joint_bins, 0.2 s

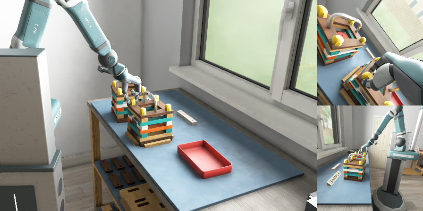R joints 61 13 137 -8 -7, 279 -379 173, -6 -5 -100, 56 -83 1, 10, tips 17 29 124, 15 64 125, 6 44 72. Torso joints 663. Base. Camera -1079 -396 714, 92 -7 -38, -6 -100 3

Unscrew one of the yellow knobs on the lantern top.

121 127 138 105 60 0 126 110 133 125 145 133 128 128 130 128 128 128 128
